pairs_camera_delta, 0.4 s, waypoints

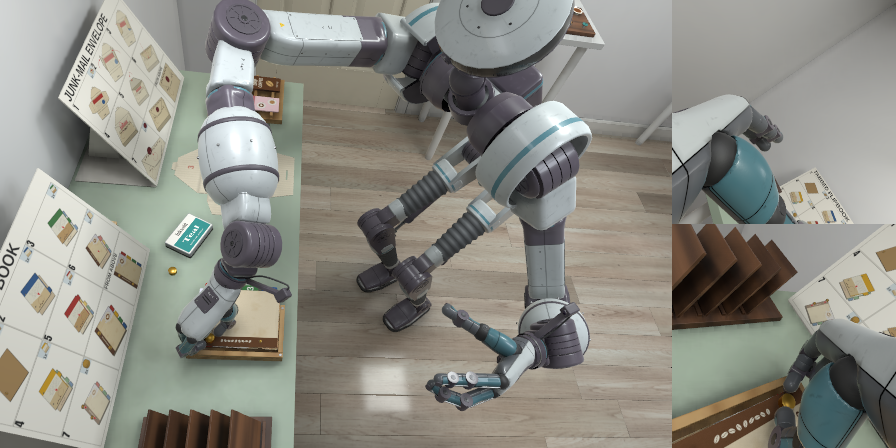R -256 232 957, -15 57 81, -75 47 -47, 9, tips 24 37 133, 26 79 136, 9 55 90. L 188 206 805, -93 -38 -1, 27 -67 69, 119, tips 21 13 152, 30 -130 154, 6 -130 154. Base. Camera 1773, 15 -57 -81

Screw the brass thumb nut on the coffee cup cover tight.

R: position x=-2 y=-1 z=-3 rotation rx=+0.4 ry=-0.6 rz=-0.1 grip=-2 thumb thumb_x=+1 thumb_y=+1 thumb_z=-1 index index_x=+0 index_y=-2 index_z=-1 middle middle_x=+0 middle_y=+0 middle_z=+3 | base forward=+0 left=+0 turn_left=+0.0
